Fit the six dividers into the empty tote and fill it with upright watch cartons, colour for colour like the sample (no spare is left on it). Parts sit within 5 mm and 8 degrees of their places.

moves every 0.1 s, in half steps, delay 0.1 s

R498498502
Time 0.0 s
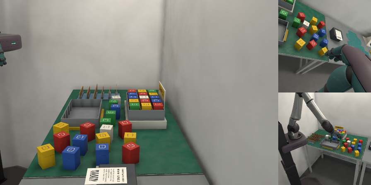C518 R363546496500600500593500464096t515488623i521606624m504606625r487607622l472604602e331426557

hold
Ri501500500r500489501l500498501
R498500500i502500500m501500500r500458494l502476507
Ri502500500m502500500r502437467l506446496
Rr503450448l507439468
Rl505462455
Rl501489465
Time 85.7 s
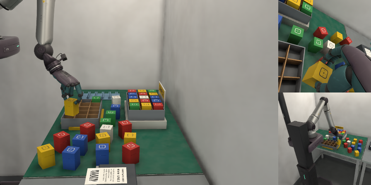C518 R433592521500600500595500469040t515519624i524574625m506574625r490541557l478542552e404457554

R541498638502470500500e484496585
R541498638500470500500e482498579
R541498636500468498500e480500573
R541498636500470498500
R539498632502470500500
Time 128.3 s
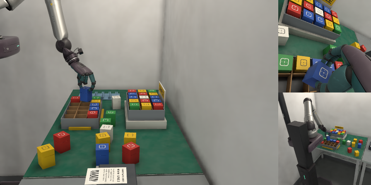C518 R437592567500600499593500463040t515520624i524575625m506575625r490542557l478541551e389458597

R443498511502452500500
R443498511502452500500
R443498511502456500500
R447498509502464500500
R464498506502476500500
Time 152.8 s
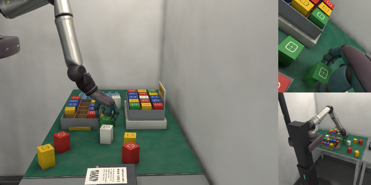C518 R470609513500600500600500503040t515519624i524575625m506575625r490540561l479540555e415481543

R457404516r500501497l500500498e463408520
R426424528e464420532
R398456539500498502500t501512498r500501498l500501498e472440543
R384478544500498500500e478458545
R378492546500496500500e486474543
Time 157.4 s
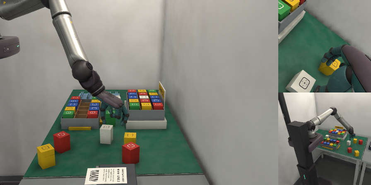C518 R482604488500600500600500500055t515512624i524582625m506582625r490540566l479540559e415488529

R573504448
R544506470
R521502487
hold
hold
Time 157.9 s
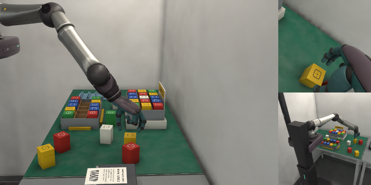C518 R497605477500600501600500498055t515512624i524582625m506582625r490540566l479540559e415504524

hold
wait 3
R496498504
hold
hold
hold
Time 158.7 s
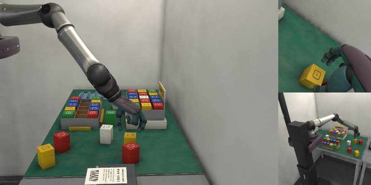C518 R497605477500600501600500498055t515512624i524582625m506582625r490540566l479540559e415504524

hold
R498514502498502502500
R500528502
R500542502
R500542502500502500500
R500530500
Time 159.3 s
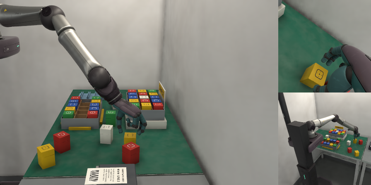C518 R497608478499600500600501497055t515512624i524582625m506582625r490540566l479540559e415507524

hold
hold
Rt500506500i500494500m500494500
Rt500512500i500488500m500488500
Rt500512500m500489500
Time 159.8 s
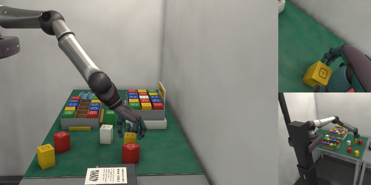C518 R497612478500600500600500496053t515513624i524581625m506581625r490540566l479540559e415511524

Rt500504500i500499500m500499500
Rt500508498i499499499m500499498r500500498l500500498
R496498502t501513497i499497499m499497498r500500497
R498494502i499495499m499495498l501500497
R498472502t501512498i500492499m500492498r500500497
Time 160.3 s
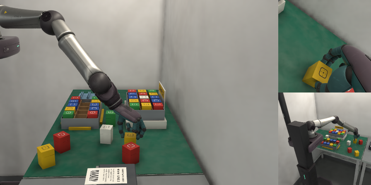C518 R497612478500600500600500496041t515520624i523575625m506576625r490540564l479540558e415511524

R496444504r500500497l501501498
R489412513498504500500l500500498
R481394529498510500500i499493499r500500497l500500498
R465404560500522500500
R448426587500534500500m499494499r500501497l500501498
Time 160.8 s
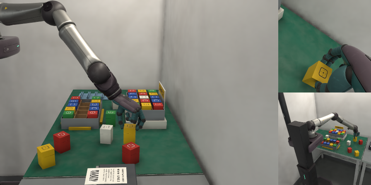C518 R496601479500600499600500494040t515519624i524574625m507575625r490540560l479540555e416499528

R434458609500542500500
R428480620500546502500
R424494624500548502500r500501498l500501498
R422500624500548502500
R422502624500548502500
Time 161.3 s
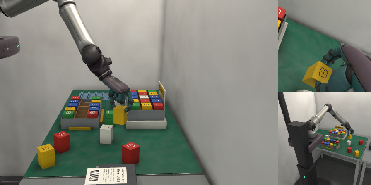C518 R485591500501600500594499467040t515519624i524574625m506575625r490541557l478541552e414476549

R420502624500548504500r500502499
R422500622500548502500
R422502622500550502500
R424500620500550502500
R426500620500548502500e448474587
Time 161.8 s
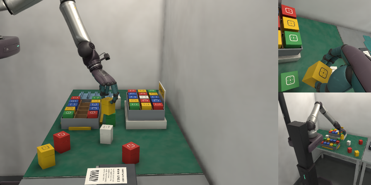C518 R470591525500600500578500437040t515519624i524574625m506575625r490543556l478542551e407470578

R426500620500548502500e448474571
R426500620500548500500e449476563
R428500620500548500500
R426500620500548500500
R428500622500548502500
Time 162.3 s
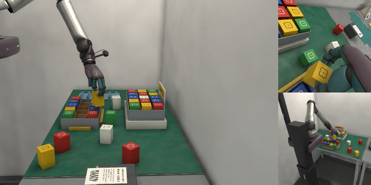C518 R455591550500600500552500414040t515519624i524574625m506575625r490543555l478542551e396466595

R428500622502548502500
R428500622502548502500
R430500617500546500500
R439500601500540500500
R452500580500530500500
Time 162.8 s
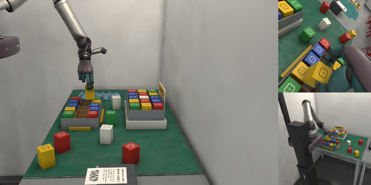C518 R440591575500600500520500402040t515519624i524574625m506575625r490543555l478542551e386464605

R470500549e494502508
R485500523502508502500
hold
hold
R498498500
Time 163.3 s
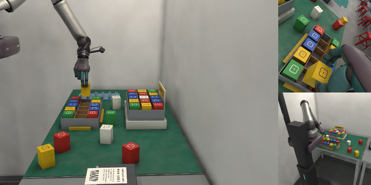C518 R434592586499600500507501400040t515519624i524574625m506575625r490543555l478542551e384464607

hold
hold
Rt500512498
R500498496
R500498494
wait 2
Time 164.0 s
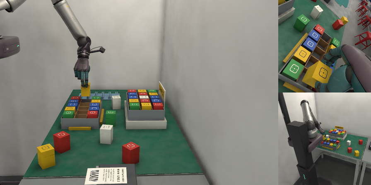C518 R434592586499600501507501400040t515519624i524574625m506575625r490543555l478542551e384464607

hold
hold
R498520498500500498500
R498544498
R496574498
R496588500500500496500
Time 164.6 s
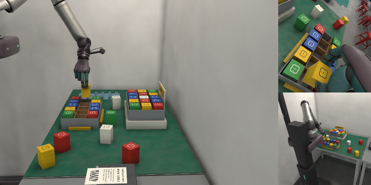C518 R434595586500600501507501400040t515519624i524574625m506575625r490543555l478542551e385467608

R496586498
R496572498t500509499i500495499m500495499
R496546498t500503500i500498500m500498500
Rt500499500i500501500m500501500
Rt500497500i500504500m500503500
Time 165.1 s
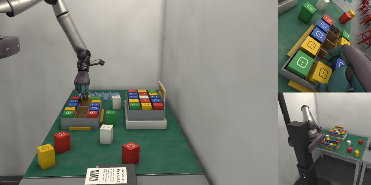C518 R434610586501600500507500400041t514518624i524574625m506575625r490543555l478542551e388480613

R498500498500500500500t500496500i500505500m500505500
hold
Rm500502500r500499502l500499501
Rr500498506l501498505
R500494498r500498504l500499504
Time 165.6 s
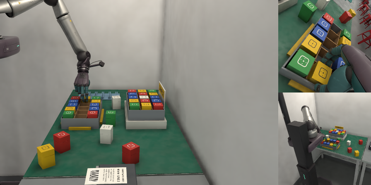C518 R434611586501600500507500400050t514514624i524580625m506580625r490543556l478542551e389481613

R504474500r500499507l501498504
R514454503500498500500t501498500i500502500m500502500l501498503
R548450508500494500500r500500504l501499503
R585460516500488500500
R617476524500486500500t500499500r500500501l500500501
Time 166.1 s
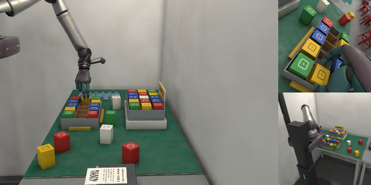C518 R437606586501600500508500400053t515513625i524581625m506581625r490541565l479538558e388477612

R631490527498484502500l500500501
R635496529498484502500e554560465
R631500529500484500500l500501501
R611502524500486500500
R587504516500490498500
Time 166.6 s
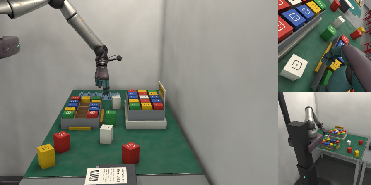C518 R463604592500600499519500402055t515512625i524581625m506582625r490541566l479539559e397486605

R554502511
hold
hold
R500500498
hold
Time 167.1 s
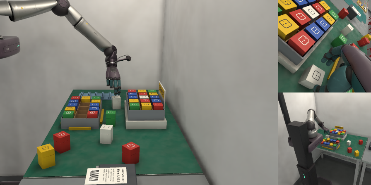C518 R474604595500600499523499403055t515512625i524581625m506582625r490541566l479539559e402494602

hold
R498514498502498500500
R498530498
R498544498
R498544498
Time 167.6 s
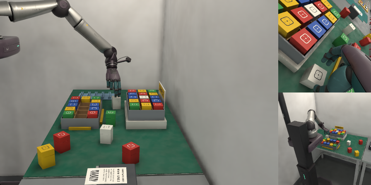C518 R475607595500600500524500403055t515512625i524581625m506582625r490541566l479539559e402495602

R498530498500498500500
R498514498
hold
Rt500506500i500494500m500494500
Rt500512500i500488500m500488500
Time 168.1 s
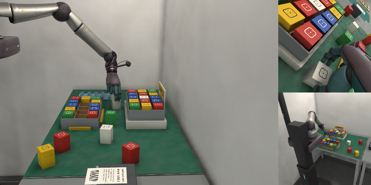C518 R475612595500600500525500403054t515512625i524581625m506581625r490541566l479539559e403500602

Rt500504500i500495500m500495500
Rt500505499i500498499m500498499l500500499
Rt501510498i499497499m500497498r500500497l500500497
Rt501514497i499495499m500495498l501500497
R498494498t501512498
R498474498t500512498i500493499m500493499r499500497l501501498
